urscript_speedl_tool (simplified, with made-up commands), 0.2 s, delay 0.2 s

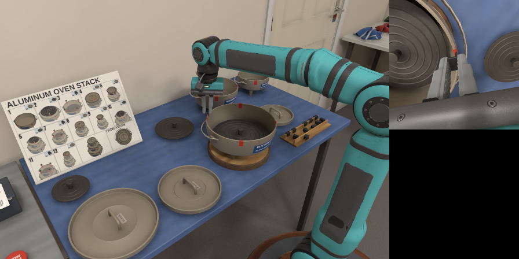R 41 581 973, 1 100 0, -99 1 11, 12. Camera 762, -1 57 82, 100 1 0

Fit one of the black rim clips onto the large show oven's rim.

speedl(in_tool([0.002, 0.004, 0.049, -0.03, -0.01, 0.00]), a=5)
rq_move(255)
